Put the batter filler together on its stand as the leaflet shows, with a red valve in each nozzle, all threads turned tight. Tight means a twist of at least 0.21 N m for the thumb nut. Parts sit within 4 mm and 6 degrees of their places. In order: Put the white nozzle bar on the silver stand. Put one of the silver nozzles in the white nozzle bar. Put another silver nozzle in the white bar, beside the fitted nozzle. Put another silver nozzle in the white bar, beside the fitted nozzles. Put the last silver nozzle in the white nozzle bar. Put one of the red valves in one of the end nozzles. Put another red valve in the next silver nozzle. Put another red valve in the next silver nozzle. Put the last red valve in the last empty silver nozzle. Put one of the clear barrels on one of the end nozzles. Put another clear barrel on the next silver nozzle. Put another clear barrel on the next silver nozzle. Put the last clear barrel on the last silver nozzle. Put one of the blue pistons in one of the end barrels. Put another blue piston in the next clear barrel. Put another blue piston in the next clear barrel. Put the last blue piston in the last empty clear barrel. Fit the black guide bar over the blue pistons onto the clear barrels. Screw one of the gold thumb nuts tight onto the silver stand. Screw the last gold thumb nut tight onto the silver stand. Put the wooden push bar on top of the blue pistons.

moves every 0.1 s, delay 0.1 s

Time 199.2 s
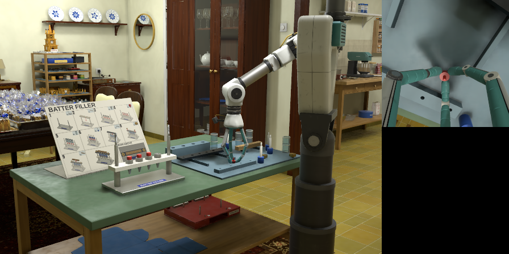C511 R544623693501600500577499563015t500486700i510506700m486508700e615501713

Rt500507498i496498498m508496498
R501497498
R501492499i496497498m507496498
R501483499i495497498
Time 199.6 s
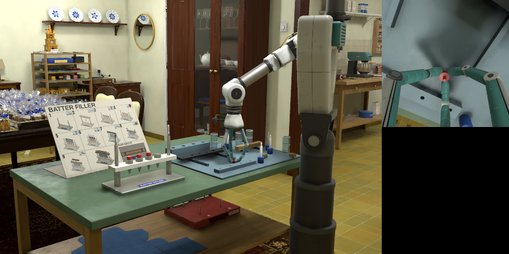C511 R544623693501600500577499563013t500487700i509506699m487508700e615501713

R501476498
R501479498
hold
hold
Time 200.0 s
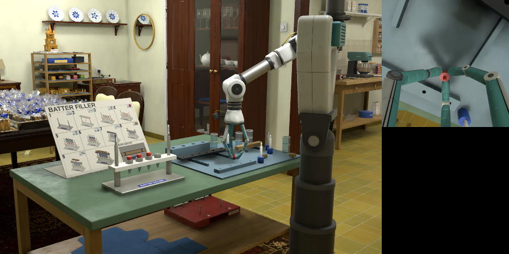C511 R544618693500600500577500564013t500488700i509506699m487509700e618500713

R500497499m506494497
hold
hold
R500495497504505498500e492494501
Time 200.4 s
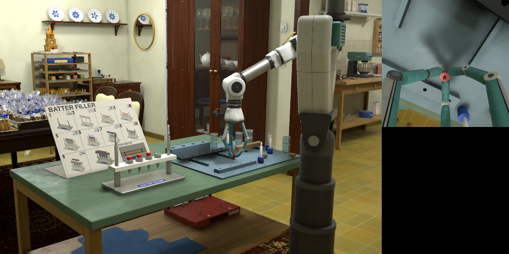C511 R544617693501600500577499564013t500487700i509505699m487508700e618500713

R499493496509510495500e480494501
R498491495513515492500e469494501
R497492496515517491500e462495500
R497494496516518491500
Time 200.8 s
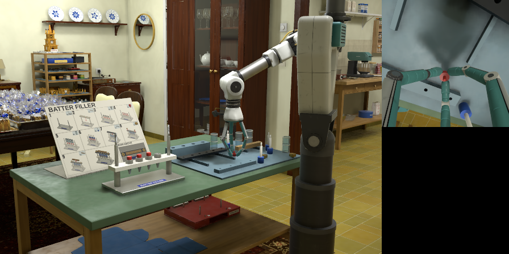C511 R544615693505600507582492557013t500487700i509506699m486508700e613498713

R497495496516518491500
R497497496516518491500
R496498495516518491500
R496499495516517490500
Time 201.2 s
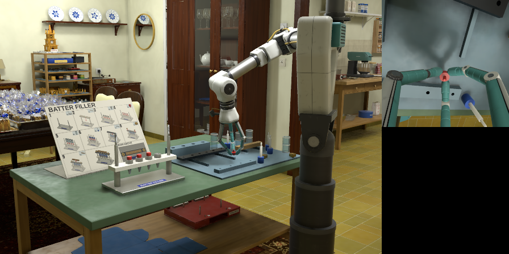C511 R544614693517596521590476537013t500487700i509506699m486508700e599497712

R495500496516517490500
R495501496516518490500
R495502496516518491500
R496503496516518491500
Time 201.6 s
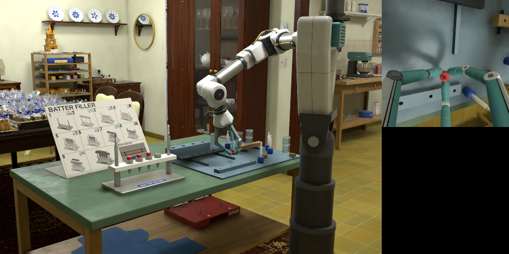C511 R544614693532589532591462514013t500487700i509506699m486508700e583499708

R495504496516517491500
R495505496516517491500i495498499
R494505496516518491500
R495505497516518491500
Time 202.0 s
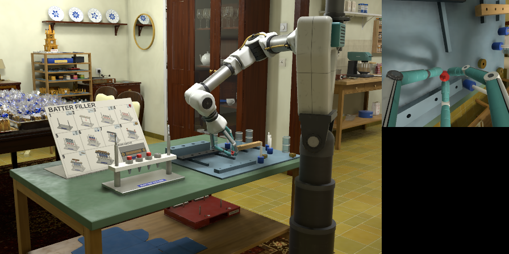C511 R543614693548579539587453489013t500487700i509506699m486508700e569504702

R495505497516518491500
R495505497516517491500
R495505498516517491500
R495506498516517491500
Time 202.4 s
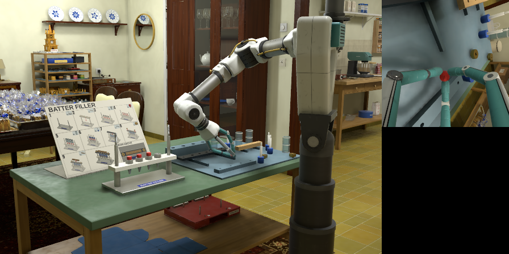C511 R542616692563566540578448464013t500487700i509506700m486508700e558511695

R496507499516517491500
R497508499515517491500
R498508499515517492500
R499510499514516493500
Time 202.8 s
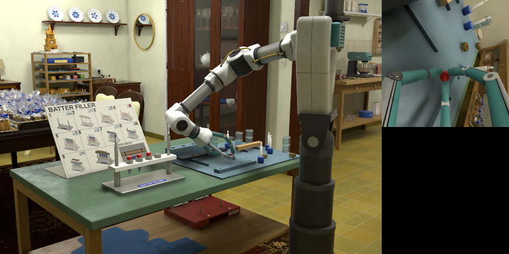C511 R542617692577552537563449442013t500487700i509506700m486508700e550519686

R500513499512513494500
R500513499508508496500
R500512499504505497500t500504499i497498498m505496498
R500508499t500501500i499499500m502499500
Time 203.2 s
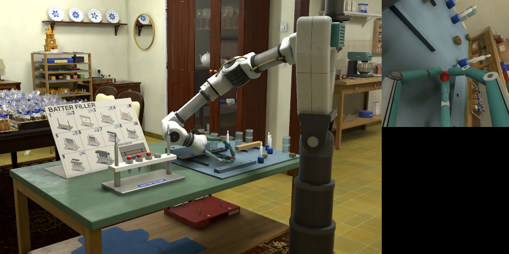C511 R542620692586542531549453426013t500487700i509506700m486508700e545529677

Rt500499500i501500500m499500500
Rt500499500i501501500m499501500
Rt500498500i501501500m497500500
Rt500498500i502502500m496501500
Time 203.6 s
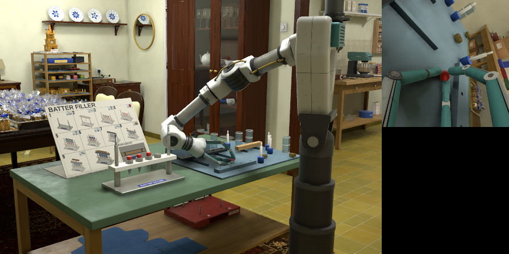C511 R542622692587540529547454425015t500486700i511506700m487509700e544532675

Rt500494500i506504500m492502500
Rt500493500m491502500
Rt500493500m491502501
Rt500494500m491501501
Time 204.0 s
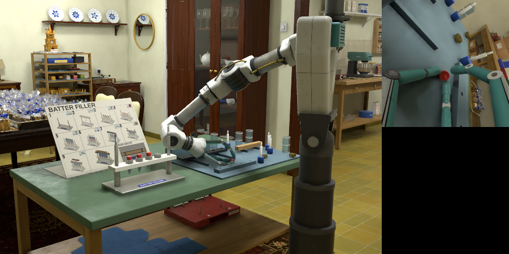C511 R542622692587540529547454425023t500483699i516510700m485511699e544531675

Rt500494501
Rm491500501
Rt500496501m496498501
Rt500501500i496497498m501497500
Rt500502500i495496498m503496500
Rm503496499
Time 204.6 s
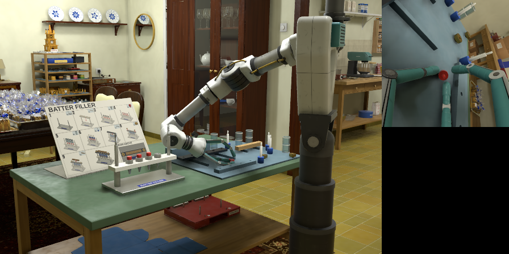C511 R542622692587540529547454425024t500482699i515509699m484512699e544531675

Rt500502499m502496499
R501499498t500500501i501501500m500498500
R501494498t500499501m498499501
R501488499500499501500t500497501i504502501m496500501
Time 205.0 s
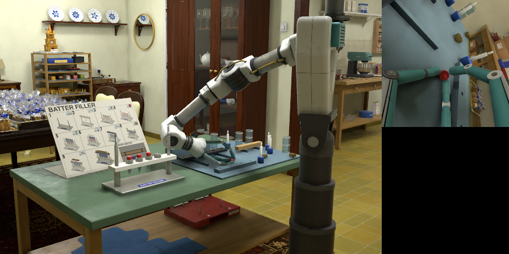C511 R542622692587540529547454425018t500484699i513507698m487509698e544532675

R502484499497496506500
R502482499494494511500t500497500i503502501m497501501
R504482499490492516500
R504482499489491518500e531456542
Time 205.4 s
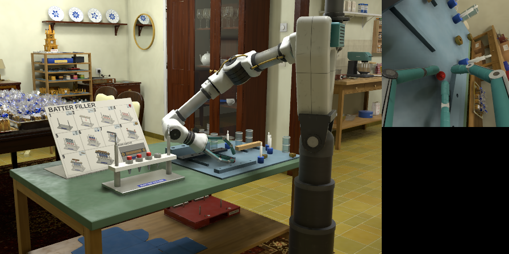C511 R542619692582547532554455429025t500480699i516509699m483509699e547526680

R504483498488490519500
R504484498488490519500
R505485498488490519500
R505486499488490519500i501501500m500501500
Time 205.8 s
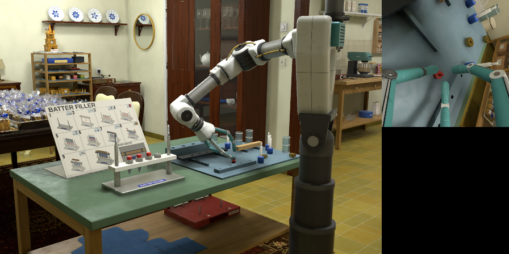C511 R542615692567567533570459441027t500480699i517510699m483509700e557512693

R505487499488490520500
R505487499488490520500
R505487500488490520500
R506487500488490519500
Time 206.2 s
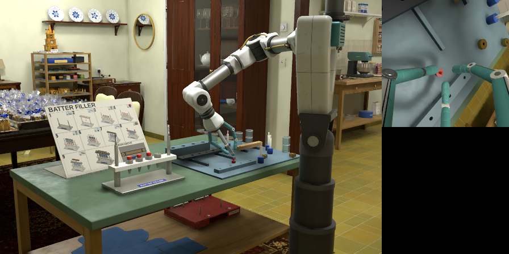C511 R542613692547583529584469455028t500480699i518511699m483510700e572503704

R506487500488489519500
R505488501488489519500t500499500m499500500
R506489500488489519500
R505489501488490519500
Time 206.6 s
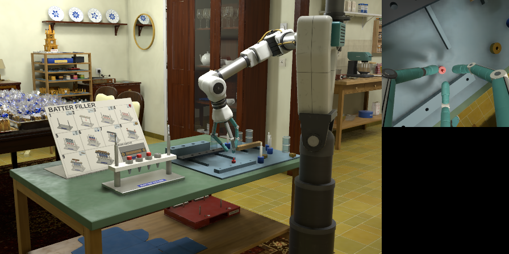C511 R542610692525594522593483469028t500479699i518511699m482510700e591499710

R505491501488490520500
R505494501488490520500
R505500501488490520500
R505506501489490518500
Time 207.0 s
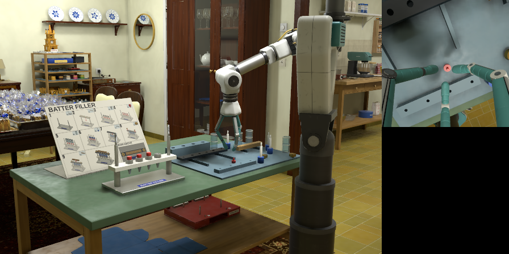C511 R542608692503599510598500481029t500479699i518511699m482510700e613498713

R503514501492493513500
R502519500496496508500
R500516499
R500510499
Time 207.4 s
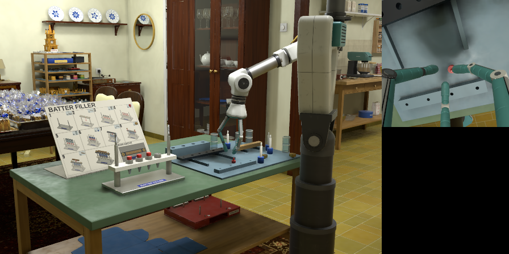C511 R542613692488599502599512488029t500479699i518511699m482510700e626500712

hold
hold
hold
hold
R501493498
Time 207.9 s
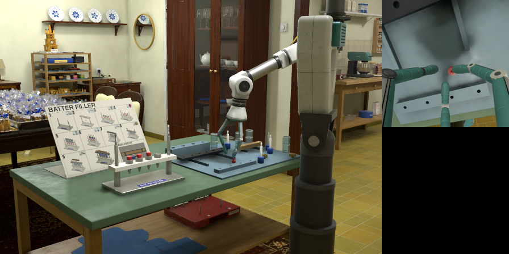C511 R542615692488599502598513488029t500479699i518511699m482510700e626500712

R501488498500499500500
R500485498500493499500
R500486499501485498500
R499488499501479497500e498494501
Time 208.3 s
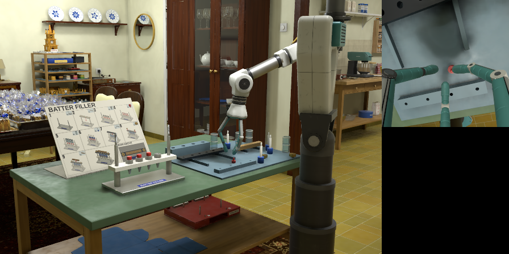C511 R542612692488599501599512491029t500479699i518511699m482510700e628500712

R499489499501477496500
R500491499501476496500
R502492498501475496500m501500500
R503495498502475496500t500501500
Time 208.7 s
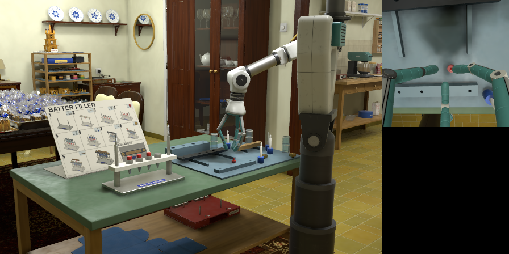C511 R542609692492600500598508516029t500479699i518511699m482510700e626498712

R504497498502475496500
R503500498501475496500
R503503498501475496500
R502505499501476496500
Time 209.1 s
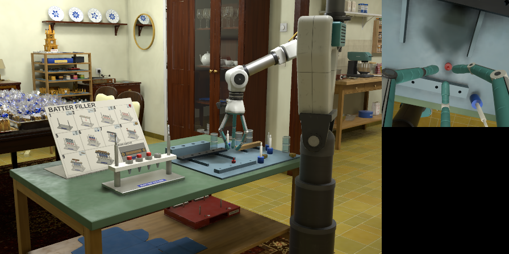C511 R543608692496600499591504542028t500480699i518511699m483510700e624498712

R501508499501477496500
R500514499501483497500
R500520498
R501517498
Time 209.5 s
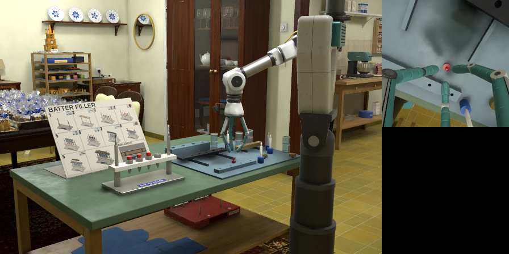C511 R544612692500600500578500562028t500480699i518511699m483510700e621499713

hold
hold
hold
hold
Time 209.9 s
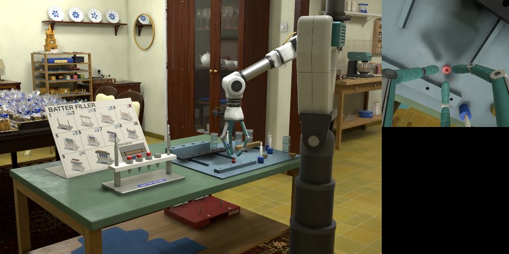C511 R544615692501600500577500564028t500480699i518511699m483510700e619500713

R500505499
R500510499
R501514499
R500515499e493503500
R501515498e493503500
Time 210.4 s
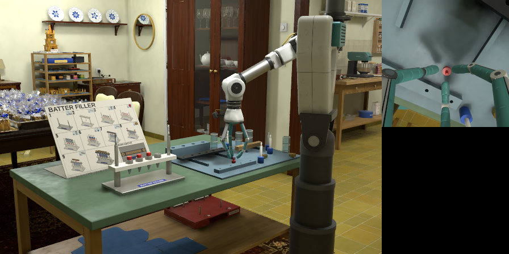C511 R544618692501600500577499563028t500480699i518511699m483510700e617501713

R501514498
R500510499
R501505499
hold
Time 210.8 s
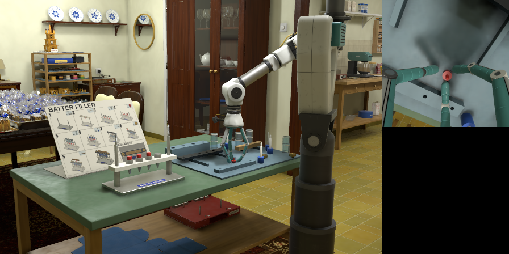C511 R544623692501600500577499563028t500480699i518511699m483510700e615501713

Rt500502500i498499500m503498500
Rt500504500i496498500m504497500
Rt500504500m504497500
Rt500504500i496498500m504497500
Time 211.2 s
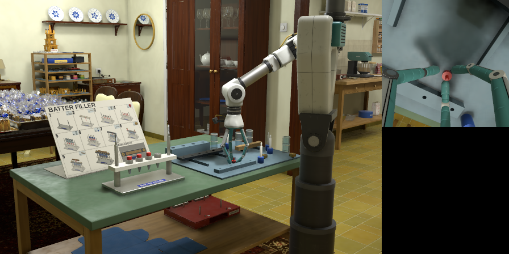C511 R544623692501600500577499563022t500483699i515509699m486508699e615502713

Rt500504500i497497500m504498500
Rt500504500i496497500m504498500
Rt500504500i501500500m500501500
Rt500502499i496498498m504498498
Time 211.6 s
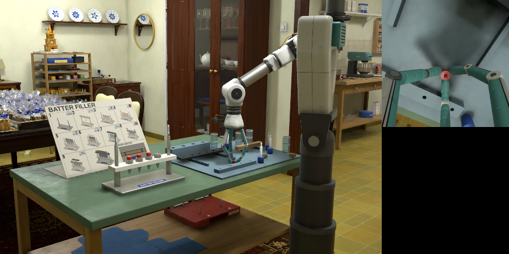C511 R544623692501600500577499563015t500486699i513508700m488507700e615502713

Rt500503499i495497498m506497498
R500496499i493496498m507495498
R500492499t500503499m506496498
R500483498t500504499i494497499
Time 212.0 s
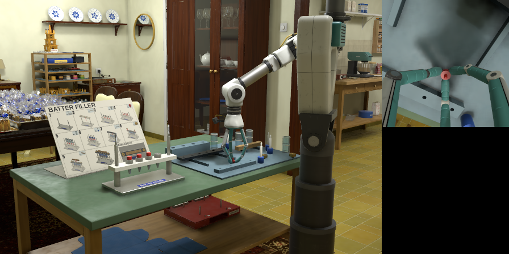C511 R544623692501600500577500563014t500487699i512507699m489506699e615502713

R500476498i495497499
R501479498
hold
hold
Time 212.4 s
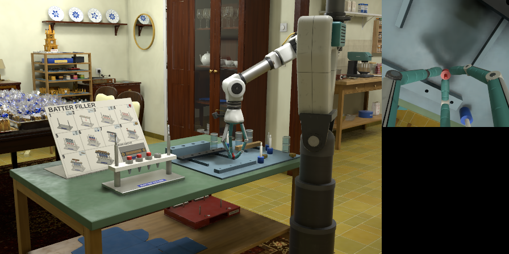C511 R544617692500600500577500563014t500487699i512507700m489506699e617500713

R500497499
hold
hold
R500493499495499505500
R499488499490498510500
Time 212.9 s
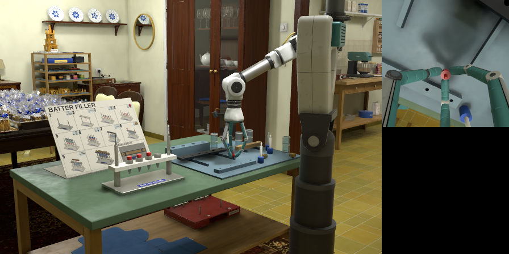C511 R544617692501600500577500563014t500487699i512507700m489506699e618500713

R499488499486498515500
R497491499484497517500i494497498m505497499
R494496499483497518500
R491499499483497518500
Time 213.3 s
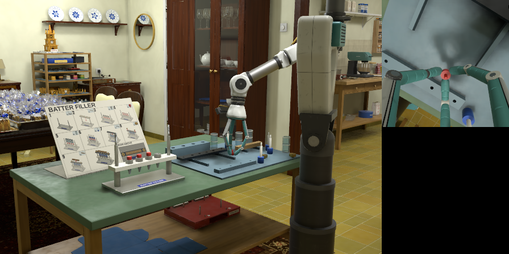C511 R543614691488599487575517564014t500487699i512507700m489506699e629500711

R490502498483497518500
R489504498483497519500
R489505498483497519500
R488506498483498519500
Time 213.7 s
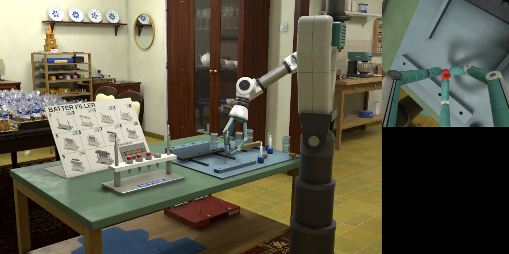C511 R539614689472590468567543561014t500487699i512507700m489506700e636502710

R488506498484498519500
R488506497484498518500
R487506497484497519500
R488507497483497519500
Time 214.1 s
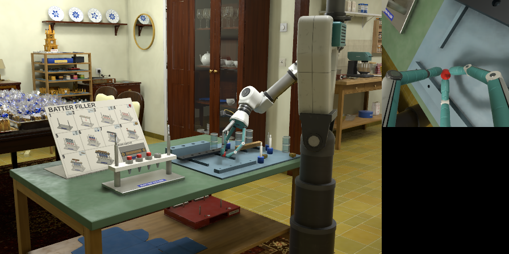C511 R534615687457576451554565553014t500487699i512507700m489506700e636506709

R487508497483497519500e481524500
R488509497483498518500e475528500
R491513498485499517500
R495518499488499514500
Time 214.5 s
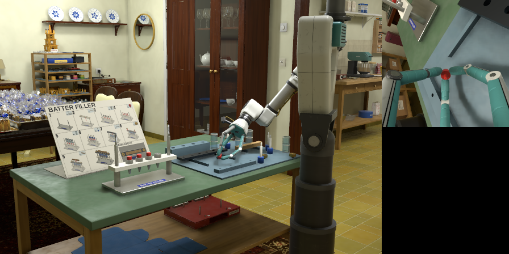C511 R529617685446556437538583540014t500487699i512507700m489506700e631513710

R498518499493500510500
R499515499t500503499i496498498m504498498
R500508498499500502500t500501500i499499500m501499500
Rt500499500i501500500m499500500
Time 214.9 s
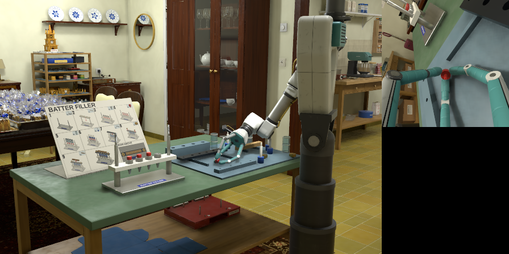C511 R527621685441542431527591531014t500487699i512507700m489506700e625522709

Rt500498500i501501500m499501500
R500500498500500500500t500498500i502502500m498501500
Rt500498500i502503500m498502500
Rt500497500i504504500m496503500
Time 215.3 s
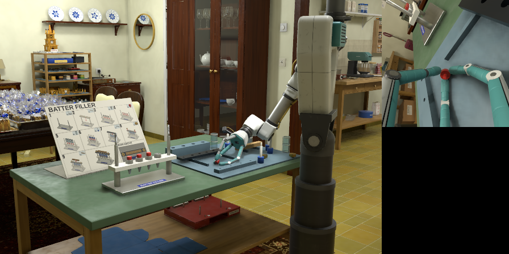C511 R527622685440541431527591531016t500484700i513507699m488506700e624523708

Rt500498500
Ri505505501m496503501
R501500499m497504501
Ri504506502m497504501
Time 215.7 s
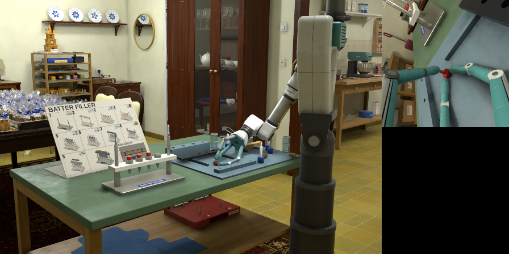C511 R527622685440541431527591531021t500482700i515507699m485507699e624523708

hold
Rm497504501
Ri504506502
Ri504507502m498505501
Ri504507501
Ri504508501
R501500499
R501496499m498505501
R501490499501500499500
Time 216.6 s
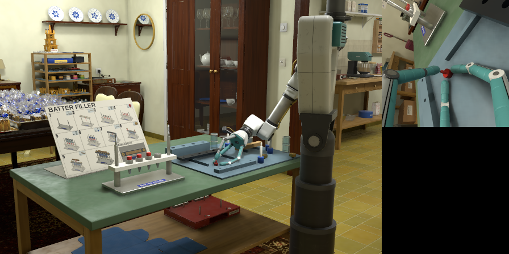C511 R527622685440541431526591531023t500482700i517508699m484508700e624523708

R500486499505501495500i503507502
R500482497509502490500i502505501m499501500
R499481496513502486500i498498500m500498500
R498480495515503484500i497494499m501497499
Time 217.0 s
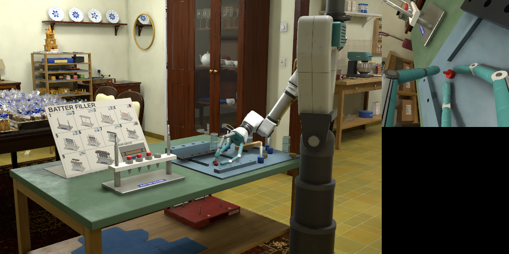C511 R527619685442546433531589534030t500482700i520516701m482513701e627519709

R497482495517503484500i497494499
R496483495517503483500t500499500
R495484495517503483500
R495485495517503483500
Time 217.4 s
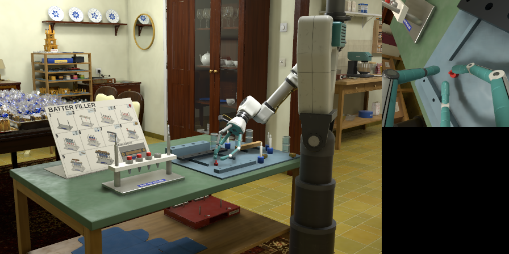C511 R527615684450566444546575547025t500482700i517510700m483510700e632510710

R495487494517503483500
R495487494517503483500t500499500
R495487494517503483500
R494488495517503482500
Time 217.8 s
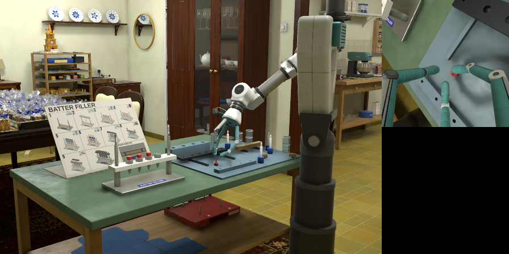C511 R526613683462583459560556557026t500481700i517510700m483510700e629504711

R494488495517503482500
R494489495517504482500i501500500m499500500e462490503
R494491495518504482500e458489503
R495494495518504482500
